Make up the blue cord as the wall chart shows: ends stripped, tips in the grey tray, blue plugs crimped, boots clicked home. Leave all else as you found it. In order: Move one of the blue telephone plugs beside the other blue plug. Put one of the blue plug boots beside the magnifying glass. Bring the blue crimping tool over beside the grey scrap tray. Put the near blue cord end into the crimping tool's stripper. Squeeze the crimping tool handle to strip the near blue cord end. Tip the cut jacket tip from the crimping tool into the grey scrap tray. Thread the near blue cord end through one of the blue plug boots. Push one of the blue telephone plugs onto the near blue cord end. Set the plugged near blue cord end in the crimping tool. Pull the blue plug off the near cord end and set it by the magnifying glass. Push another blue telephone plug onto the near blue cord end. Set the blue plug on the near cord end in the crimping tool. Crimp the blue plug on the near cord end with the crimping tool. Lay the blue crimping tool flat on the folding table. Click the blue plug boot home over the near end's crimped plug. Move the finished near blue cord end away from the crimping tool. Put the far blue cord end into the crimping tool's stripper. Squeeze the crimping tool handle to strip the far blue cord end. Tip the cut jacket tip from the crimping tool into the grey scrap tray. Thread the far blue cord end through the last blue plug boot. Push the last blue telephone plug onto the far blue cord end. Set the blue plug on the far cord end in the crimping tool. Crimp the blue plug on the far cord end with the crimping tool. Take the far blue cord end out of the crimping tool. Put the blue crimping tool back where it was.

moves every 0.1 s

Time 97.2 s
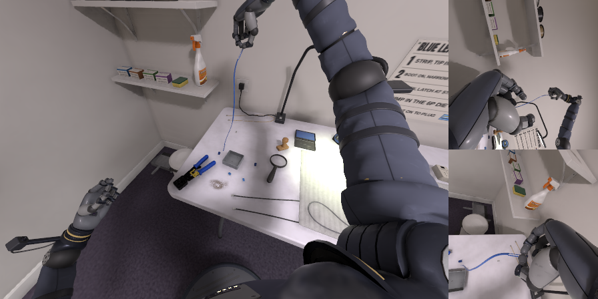C546 R514526397500600500443500582000t518537606i519552608m506544565r490542557l478541552e570530335 L416595308579443521526500403017t515475625i516431626m506457574r490460566l478461559e416627202 E480546

R481460486500490500500
R479464484500490500500
R477469482501490500500
R474477477501489500500
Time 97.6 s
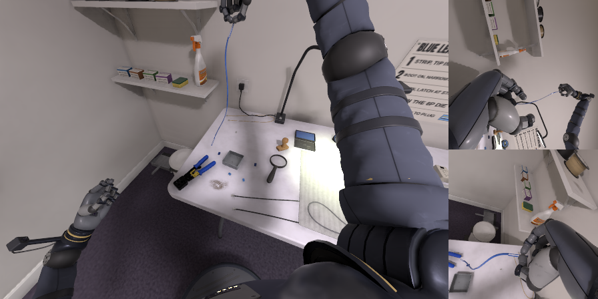C546 R505511390500600500431500573000t518537606i519552608m506544565r490542557l478541552e560519333 L416595308579443521526500403017t515475625i516431626m506457574r490460566l478461559e416627202 E480546

R472485472500488500500
R470493469499488500500
R468497467500487500500
R468499466500487500500
